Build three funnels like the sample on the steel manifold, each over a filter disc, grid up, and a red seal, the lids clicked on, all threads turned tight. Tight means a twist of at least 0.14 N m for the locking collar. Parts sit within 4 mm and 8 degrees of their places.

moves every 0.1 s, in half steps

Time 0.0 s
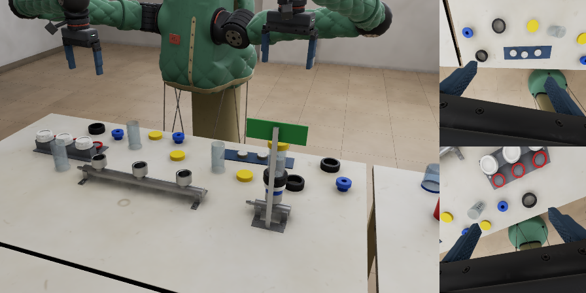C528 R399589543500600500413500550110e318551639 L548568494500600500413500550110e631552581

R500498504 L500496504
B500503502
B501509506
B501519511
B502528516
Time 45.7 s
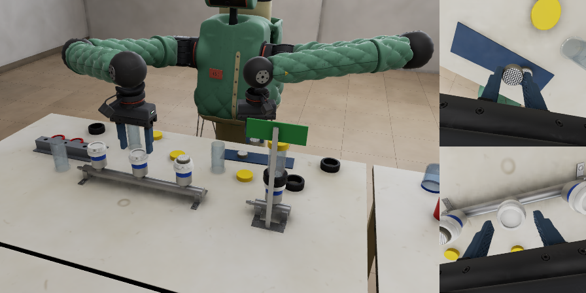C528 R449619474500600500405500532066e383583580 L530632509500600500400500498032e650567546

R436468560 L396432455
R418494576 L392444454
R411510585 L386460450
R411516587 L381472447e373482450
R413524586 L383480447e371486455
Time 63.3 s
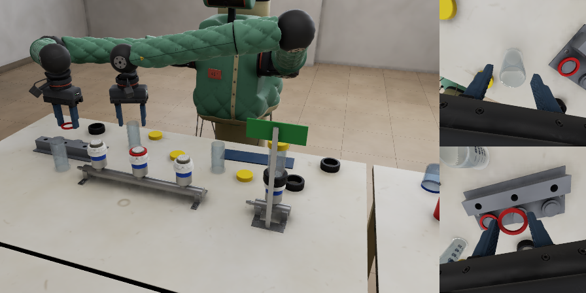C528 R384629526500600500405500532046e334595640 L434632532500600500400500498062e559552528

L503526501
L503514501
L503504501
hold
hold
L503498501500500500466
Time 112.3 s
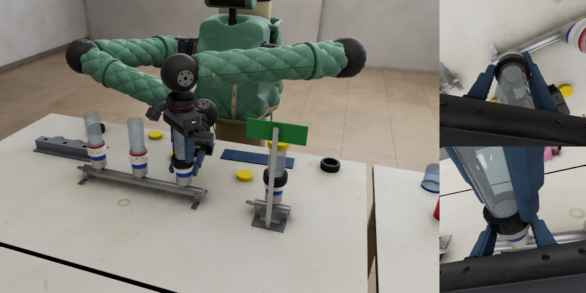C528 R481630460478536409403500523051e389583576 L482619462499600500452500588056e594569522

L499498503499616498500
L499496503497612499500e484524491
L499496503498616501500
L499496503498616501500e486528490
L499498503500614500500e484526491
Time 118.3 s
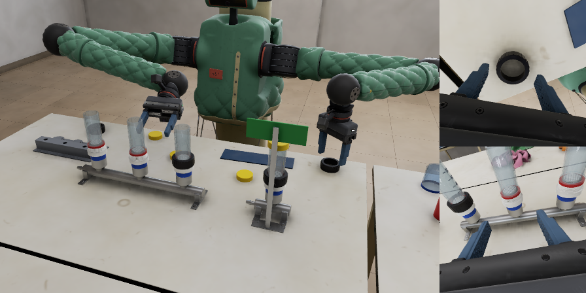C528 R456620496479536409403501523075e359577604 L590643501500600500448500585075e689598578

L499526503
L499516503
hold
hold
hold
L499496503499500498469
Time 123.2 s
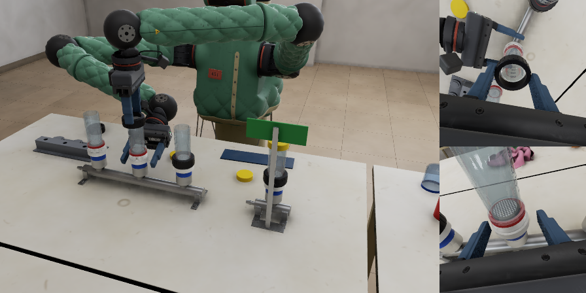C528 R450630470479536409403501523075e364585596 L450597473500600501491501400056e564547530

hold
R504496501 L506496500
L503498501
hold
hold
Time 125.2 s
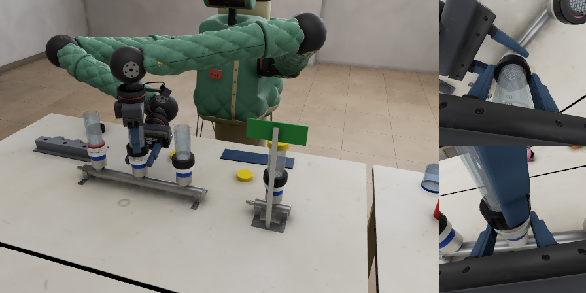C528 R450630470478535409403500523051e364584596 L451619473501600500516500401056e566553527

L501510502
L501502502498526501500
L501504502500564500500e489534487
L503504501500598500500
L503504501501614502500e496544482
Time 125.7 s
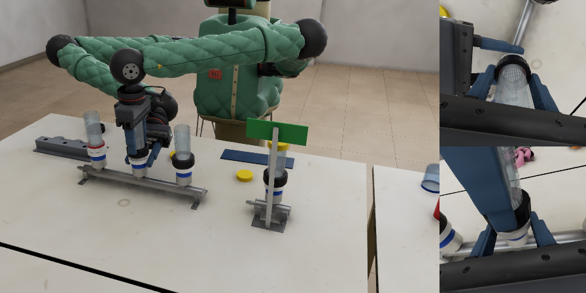C528 R450630470478535409403500523051e364585596 L451619472501600500469500405056e566557525

R503496501500500500500 L503504503501620502500
L501504504500620500500e490542484
L501504504500620500500
L501504504500620500500e489542485
L501504504500622500500
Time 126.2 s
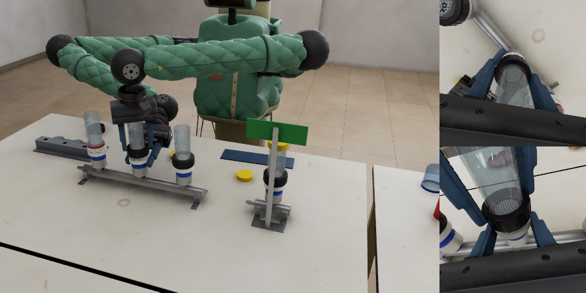C528 R450630470478536409403500523051e364584596 L451619472500600499402500480056e568563523

L501504504500622500500e487538487
L503504503502622499500
L503502503502622499500e488536489
L503502503502616499500
L503502503500618500500e486534490
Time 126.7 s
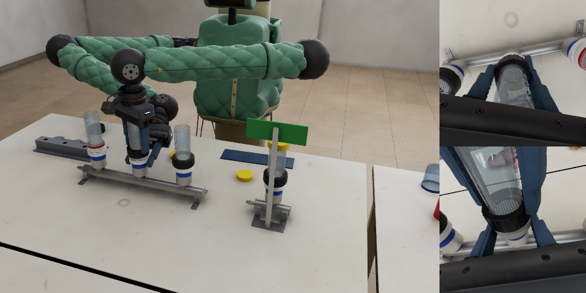C528 R450630470478536409403500523051e365584596 L451619472500600500426500568056e569569521

L503502503500616500500
L503502503500616500500e489532491
L503502503502618499500
L503502503502618499500e483526493
L503502503500616500500
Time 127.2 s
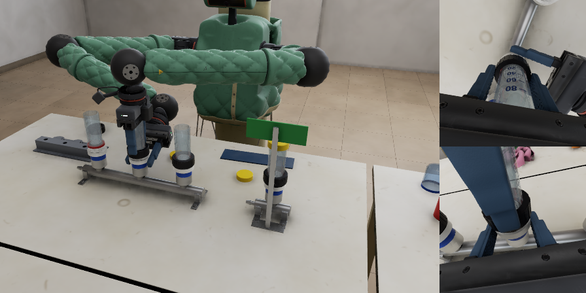C528 R450630470478536409403500523051e365584596 L451619473499600500528500596056e569574519

L503502501500618500500e485528494
L503502501499616498500
L503502501499616498500e485530494
L503502503500616500500e487528494
L503502501500616500500
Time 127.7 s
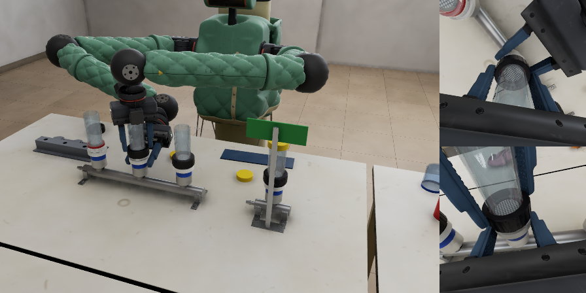C528 R450630470478536409403500523051e365584596 L451619473500600500596500527056e569578518

L503502501500616500500e484524495
L503502501500616500500
L503502501500616500500e486522496
L503502501500614500500
L501502502500598500500e484518497
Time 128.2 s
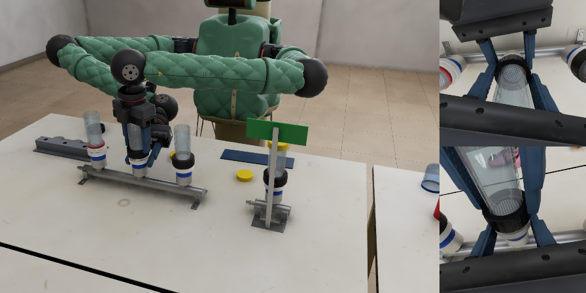C528 R450630470478536409403500523051e365585596 L451619472500600500575500434056e568582518

L501502502500572500510
L501502502500540500509
L501502504500516500500
hold
hold
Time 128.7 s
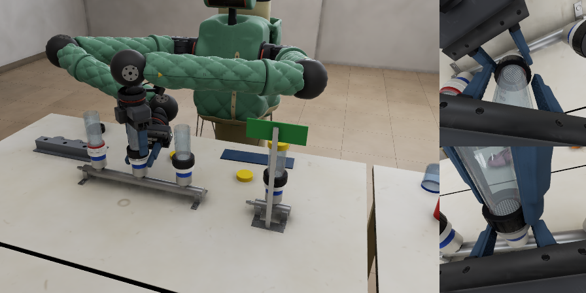C528 R450630470478536409403500523051e364585596 L451620473500600500556500417065e568582517

hold
L503496501500456500500e486486503
L503496501500410500500
L503494501500386500500e489486504
L501498502500388500500
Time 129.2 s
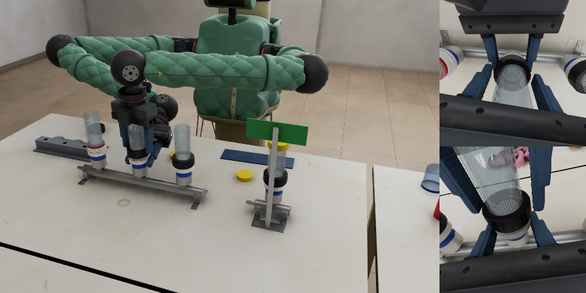C528 R450630470478536409403500523051e364584596 L451620472500600500593500463065e569579518

L501494502500386500500e486492503
L501496504500384500500
L503494503500384500500e486490503
L501498502500384500500
L501496502500386500500e486494503
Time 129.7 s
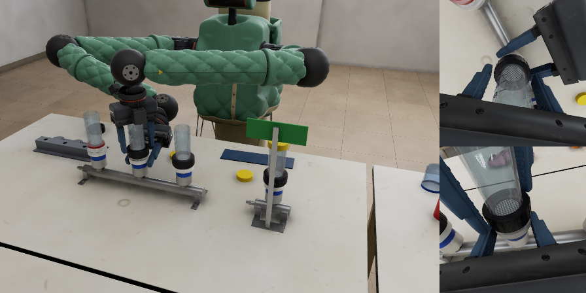C528 R450630470478536409403500523051e364584596 L451620473500600500580500560065e569574519

L501496502500384500500
L503494501500386500500e486492503
L503498501500384500500
L503496501500386500500e484492503
L501496502500384500500
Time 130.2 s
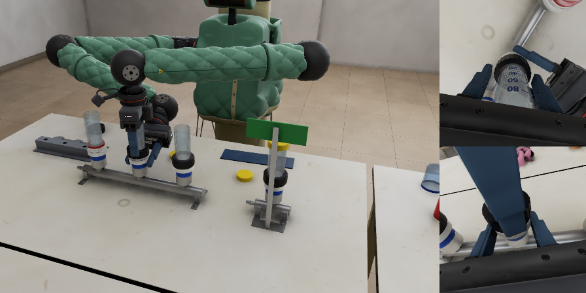C528 R450630470478536409403500523051e364584596 L451619472500600500492500600065e569570520

L501496502500384500500e480488504
L501498504500384500500
L503496501500386500500e485488505
L503496501500386500500
L503496501500380500500e483488506
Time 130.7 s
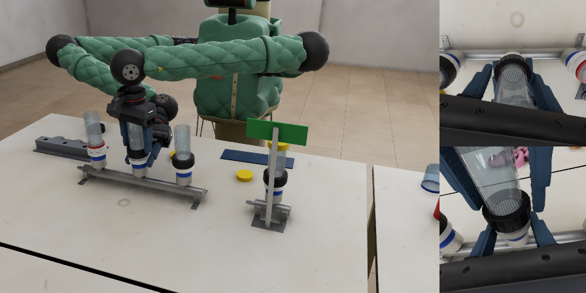C528 R450630470478536409403500523051e364584596 L451619473500600500410500544065e568564522

L503498503500380500500
L501494502498382501500e481486506
L501496502500378500500e479484507
L501494502500380500500
L503496501500390500479e479488507
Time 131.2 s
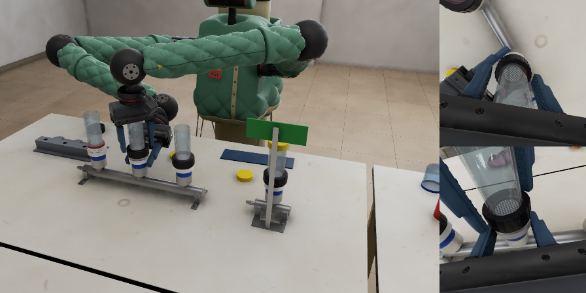C528 R450630470478536409403500523051e364584596 L451619473500600500418500443065e567557525

L503498501498432501500
hold
hold
L503498501500512500500
L503498501500552500500
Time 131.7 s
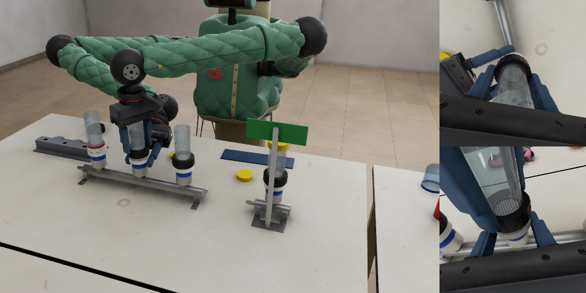C528 R450630470478535409403500523051e365584596 L451619473500600500427500432056e566555526

L503496501500594500500e491536486
L503496501500616500500
L503496503500620500500e490540484
L501498504500620500500
L501496502500622500500e489540487
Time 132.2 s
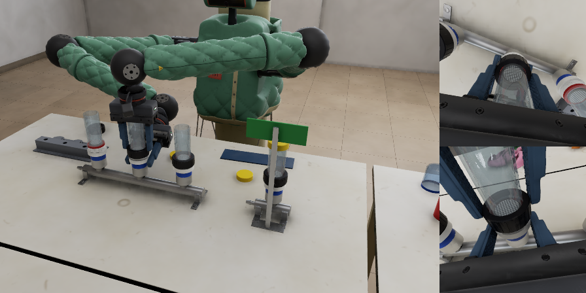C528 R450630470478536409403500523051e365584596 L451619473500600499404500527056e568562523

L501498502502620499500
L503496501502616499500e488536489
L503496503500616500500
L503496503501614502500e488532489
L501498504502616499500
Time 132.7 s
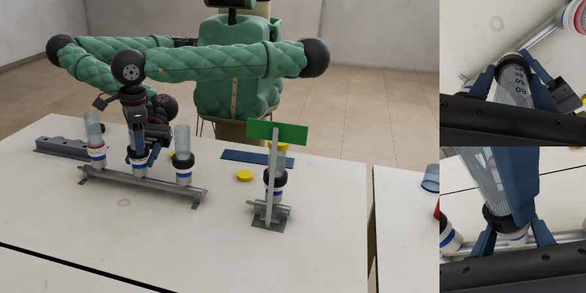C528 R450630470478536409403500523051e365584596 L451619473500600500474500597056e569568521

L501496502502614499500e485532492
L501498502500614500500
L503496501500614500500e485528492
L503496503500614500500
L501496504500614500500e487526494
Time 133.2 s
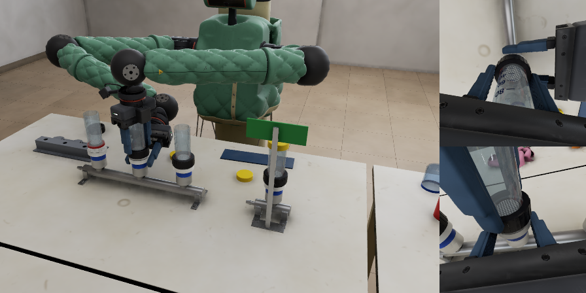C528 R450630470478536409403500523051e364584596 L451619473500600500568500573056e569573520

L501498504502614499500
L501496502502614499500e482522496
L503498503500616500500
L503496503500614500500
L503496503500614500500e484524495
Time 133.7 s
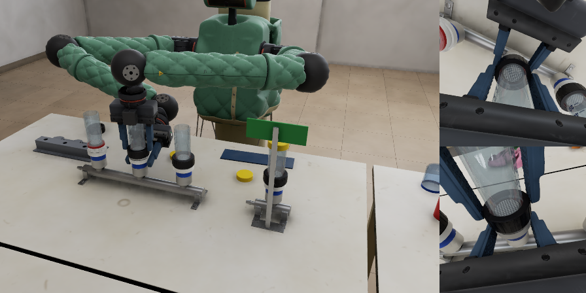C528 R450630470478536409403500523051e364584596 L451620473500600500598500481056e569578518

L501496502499614498500
L501496504499618498500e484520497
L503496503500604500510
L503496501500562500500
hold
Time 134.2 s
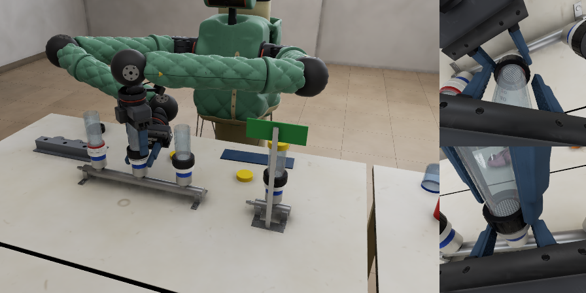C528 R450630470478536409403500523051e364584596 L451619472500600500556500417066e569581518

hold
hold
L501498504500500500500
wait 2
L503496501
L503496501500486500500e489488504
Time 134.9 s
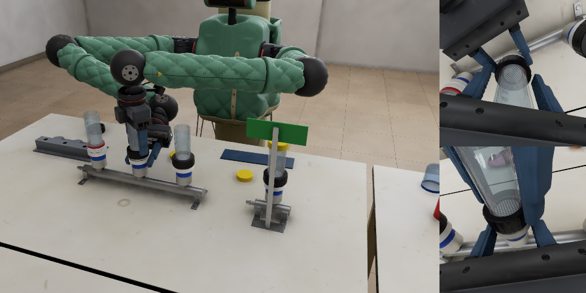C528 R450630470478536409403500523051e364584596 L451620473500600500556500417066e568581518

L503496501500446500500e488466508
L501494502500408500500e486468509
L501496502500388500500
L503498501500386500500e486494503
L502498499500386500500
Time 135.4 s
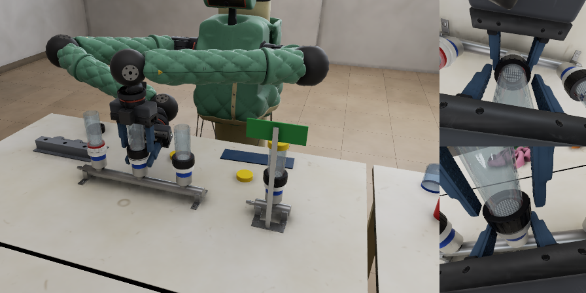C528 R450630470478536409403500523051e364584596 L451620473500600501597500477066e569573520

L501496502500386500500e484490503
L501496502500386500500
L503494501500392500500
L503496501500394500500
L503498501500388500500
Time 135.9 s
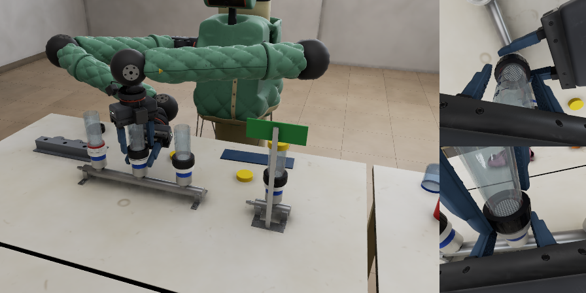C528 R450630470478536409403500523051e364584596 L451619472500600501580500561066e569569521

L501498502500384500500e484498501
L501498502500384500500
L501494502500388500500e480490504
L503496503500382500500
L503494501500382500500e481486506
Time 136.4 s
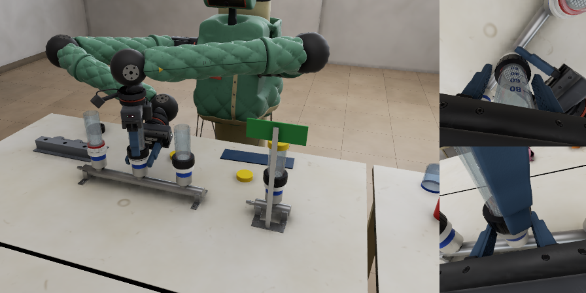C528 R450630470478536409403500523051e364584596 L451619472500600500481500598066e568565522

L503498501500378500500
L501494502500380500500e479484507
L501498504500382500500
L501494502500380500500e477482508
L501496502500378500500
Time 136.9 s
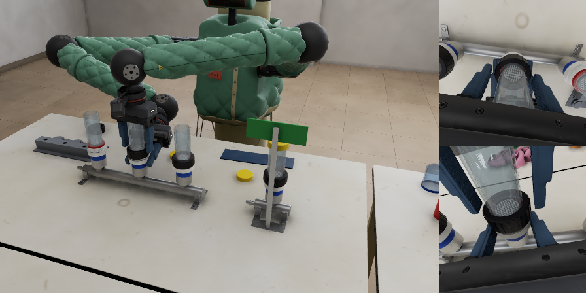C528 R450630470478536409403500523051e364584596 L451619472500600500405500530066e567558525

L503496501500380500500e475482508
L503498501500382500500
L503496501498378501500e474482511
L503496501500396500478
L501494502500442500500
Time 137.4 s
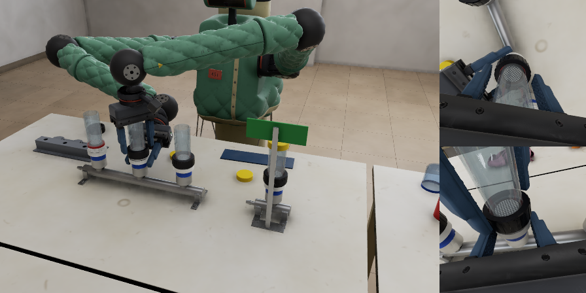C528 R450630470478536409403500523051e364585596 L451619472500600500425500434064e565550529

L501496502500482500500
hold
L503498501501518502500e489516493
L503496501501562502500
L501496502500600500500e496542482
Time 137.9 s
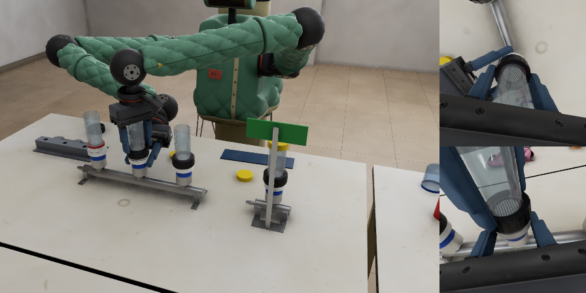C528 R450629470478536409403500523051e365584596 L451619472500600500419500442055e565551528

L501498502500616500500
L501498502500622500500e494546481
L503498503501620502500
L503496503501618502500e494542483
L503498503500622500500
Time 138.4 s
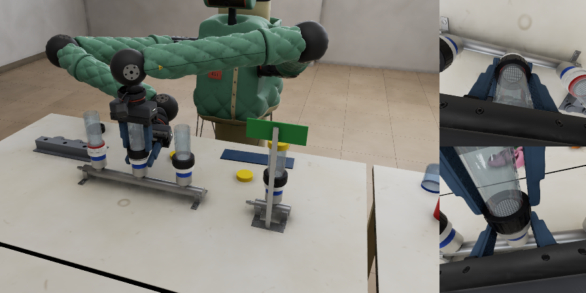C528 R450630470478536409403500523051e364584596 L451619472500600500409500541055e567559524

L501498502500620500500e487540486
L501498502500622500500
L503496501500620500500e487536487
L503498501500620500500
L503496501500616500500e486532490
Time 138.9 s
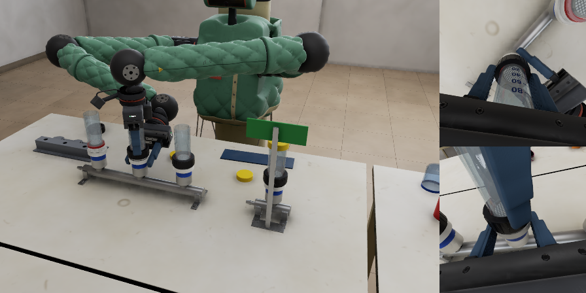C528 R450630470478536409403500523051e365584596 L451619472500600500492500600055e568566522

L503498501500614500500
L503496501500614500500e487530492
L503498501500614500500
L503496501498614501500e487530492
L503498501498614501500
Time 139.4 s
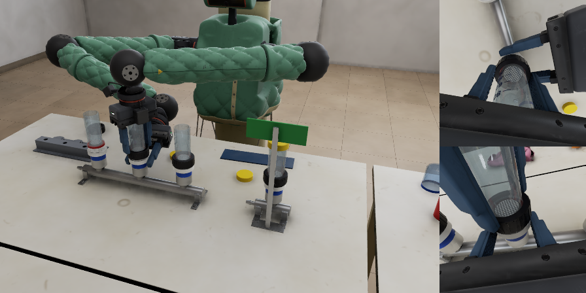C528 R450630470478536409403500523051e365584596 L451619472500600501574500567055e568571520

L503496501500616500500e485526494
L503496501500614500500
L501496502500614500500e484522495
L503498501498616501500
L503496501498616501500e485524494
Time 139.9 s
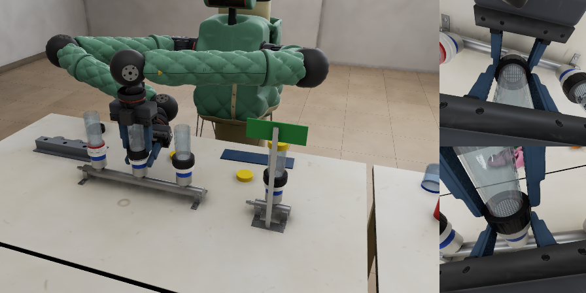C528 R450630470478536409403500523051e364584596 L451619472500600501593500463055e569575519

L503498501500614500510
L501496502500584500500
L501496502498544501500
L501496502
hold
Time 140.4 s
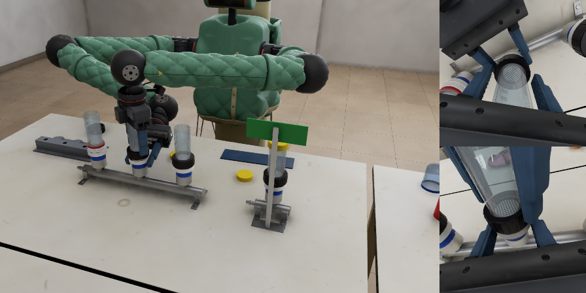C528 R450630470478536409403500523051e364585596 L451619472500600500556500417065e569578518

L501496502500500500500
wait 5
L501498502
hold
hold
L501496502
Le483502499
L501496504500472500500e487484504
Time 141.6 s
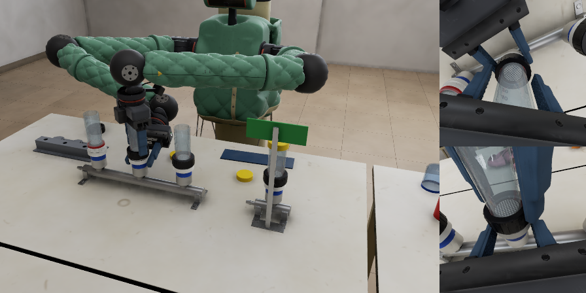C528 R450630470478536409403500523051e364584596 L451620472500600500556500417065e568578518

L503496503500428500500
L503496501500396500500e482484504
L503498501500388500500
L501494502500386500500e484490503
L501498502500384500500
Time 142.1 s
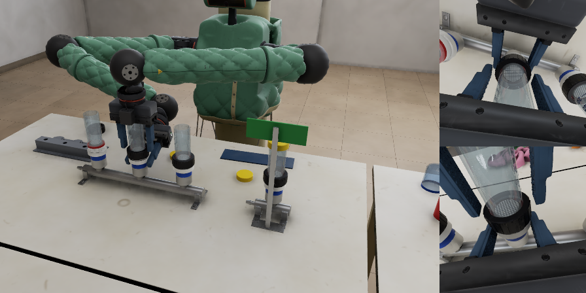C528 R450630470478536409403500523051e364584596 L451619472500600500597500475065e568572520

L501496502500384500500e482492504
L503496501500384500500
L503494501500384500500e484492503
L503498501500384500500e482492502
L501496502500386500500e482490504
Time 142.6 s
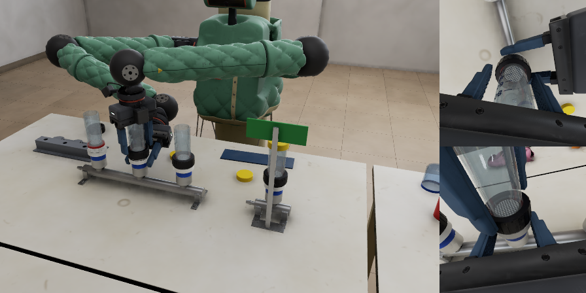C528 R450630470478536409403500523051e364584596 L451619472500600500572500570065e568567521

L501496502500386500500e483488506
L501496502500380500500
L503496503500380500500e483488506
L503496501500382500500
L503496501500380500500e479484507
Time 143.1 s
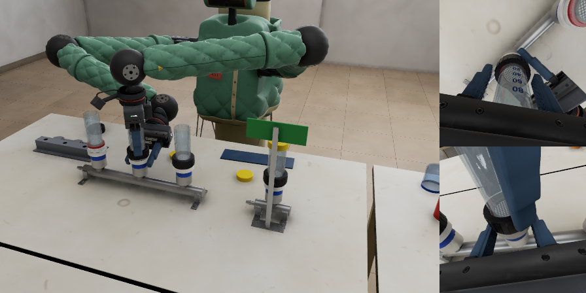C528 R450630470478536409403500523051e364584596 L451619472500600500476500597065e567560524

L501498502500380500500
L501494504500382500500e478482510
L503498503500382500500
L503494501500378500500e476480510
L503498501500380500500
